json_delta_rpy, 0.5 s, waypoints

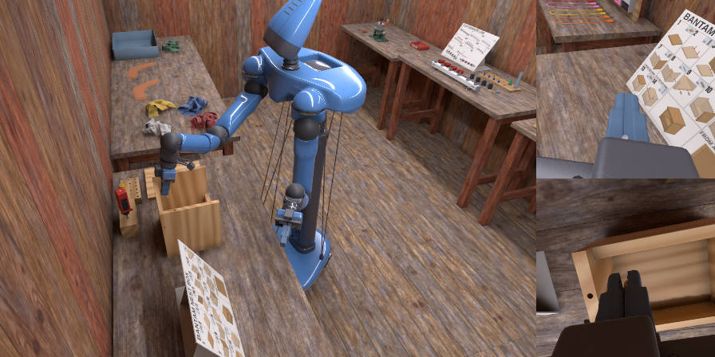R 680 112 312, 22 -6 -97, -20 -98 1, 6. L 401 554 275, 67 69 -27, 72 -70 0, 0. Base. Camera 973 1380 1300, -42 -69 -60, -86 51 2

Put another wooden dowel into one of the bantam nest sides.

{"right": {"position": {"x": -16.9, "y": 56.9, "z": -11.7}, "rotation": {"roll": 0.5, "pitch": -1.9, "yaw": -0.2}, "grip": 0.00}, "left": {"position": {"x": -0.2, "y": -0.4, "z": 0.5}}, "base": {"forward": -0.3, "left": 1.0, "turn_left": 0.0}}
